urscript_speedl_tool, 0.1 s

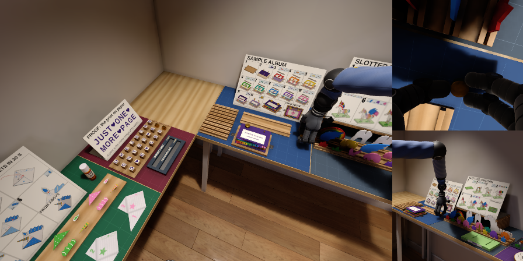R 555 783 633, 0 100 0, -21 0 -98, 17, tips 0 -21 158, 15 19 160, -15 19 159. Base. Camera 1586, 0 75 66, 100 1 0

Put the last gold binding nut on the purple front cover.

speedl(in_tool([-0.137, 0.023, -0.072, 0.00, -0.01, -1.45]), a=5)
rq_move(230)
set_thumb([0.000, 0.000, 0.000])
set_index([0.000, 0.000, 0.000])
set_middle([0.000, 0.000, 0.000])
set_base([0.000, 0.000, 0.00])
